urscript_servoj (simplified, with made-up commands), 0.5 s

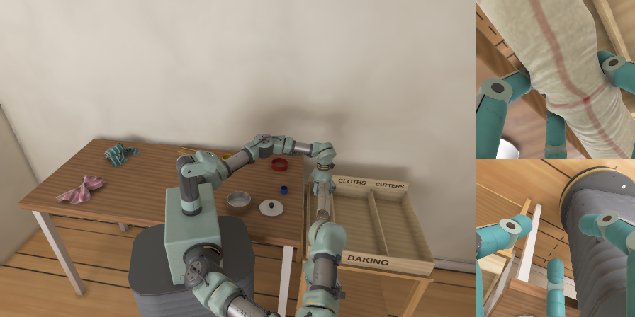R joints 125 60 -96 120 -108 128 38, 365 -291 1041, -1 0 -100, -94 35 1, 49, tips 0 -32 146, 28 16 147, -28 16 146. L joints 104 29 -112 56 -103 101 -33, 637 287 905, 0 0 -100, 91 -42 0, 26, tips 0 44 146, 8 -7 146, -8 -4 146. Torso joints 267. Base. Camera 59 -778 1880, 14 82 -55, 98 -18 -2
right: servoj([2.1768, 1.0449, -1.6704, 2.1020, -1.8777, 2.2275, 0.6619])
right: rq_move(167)
right: set_thumb([0.000, -0.032, 0.146])
right: set_index([0.028, 0.016, 0.147])
right: set_middle([-0.028, 0.016, 0.146])
left: servoj([1.8156, 0.5128, -1.9584, 0.9785, -1.7939, 1.7695, -0.5779])
left: rq_move(208)
left: set_thumb([0.000, 0.044, 0.146])
left: set_index([0.008, -0.007, 0.146])
left: set_middle([-0.008, -0.004, 0.146])
set_torso([0.267])
set_base([0.000, 0.000, 0.0000])

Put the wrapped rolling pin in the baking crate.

right: servoj([2.1768, 1.0454, -1.6699, 2.1028, -1.8772, 2.2273, 0.6626])
left: servoj([1.7877, 0.5024, -1.9539, 0.9659, -1.7936, 1.7461, -0.5800])
left: rq_move(206)
left: set_thumb([0.000, 0.020, 0.139])
left: set_index([-0.019, 0.010, 0.124])
left: set_middle([0.020, 0.011, 0.124])
set_base([0.000, 0.000, -0.0005])
